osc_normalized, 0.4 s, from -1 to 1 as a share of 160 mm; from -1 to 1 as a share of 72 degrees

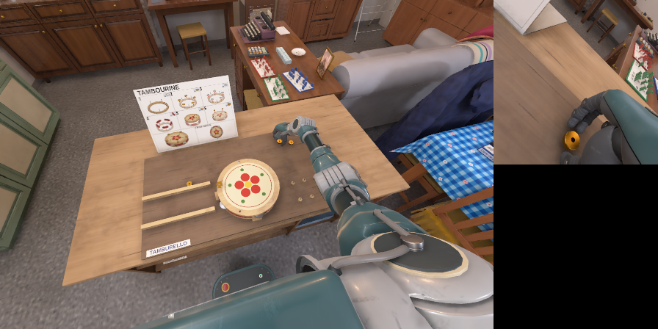R 664 -346 29, 0 0 -100, 99 17 0, 33, tips 14 23 124, 24 71 125, 6 71 125, -10 40 66, -21 39 59. Base. Camera 121 -23 763, 52 -14 -84, -27 -96 0

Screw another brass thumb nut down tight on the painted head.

[0.000, 0.000, 0.000, 0.000, 0.000, 0.000, 0.55, 0.005, 0.031, 0.000, -0.003, -0.045, 0.003, -0.003, -0.040, 0.000, 0.000, 0.000, 0.000, 0.000, 0.000, 0.000, 0.000, 0.000, 0.000]
